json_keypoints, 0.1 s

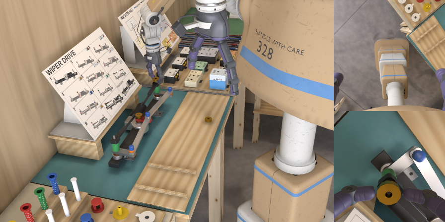R 94 -694 125, 0 0 -100, 7 100 0, 35, tips 0 -26 130, 0 26 131. L 347 21 526, 0 0 -100, 0 -100 0, 126, tips 0 75 146, 0 -74 147. Base. Camera 802 607 915, -42 -73 -54, -84 54 -7
{"right": {"points": [94.2, -694.6, 245.3, 92.1, -721.7, 125.3, 96.1, -666.9, 125.4], "thumb": [0.0, -25.9, 130.3], "index": [0.0, 25.5, 130.8]}, "left": {"points": [346.9, 20.9, 646.3, 346.7, -51.9, 526.1, 346.8, 94.2, 526.4], "thumb": [0.0, 74.6, 146.0], "index": [0.0, -74.0, 146.6]}, "base": [0.0, 0.0, 0.000]}

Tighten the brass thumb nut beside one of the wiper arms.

{"right": {"points": [94.7, -695.5, 245.5, 106.2, -719.7, 125.4, 82.5, -670.5, 125.7], "thumb": [0.0, -26.1, 130.5], "index": [0.0, 25.3, 130.8]}, "left": {"points": [347.0, 20.9, 646.3, 346.8, -51.8, 526.0, 346.9, 94.3, 526.5]}, "base": [0.1, 0.0, 0.000]}
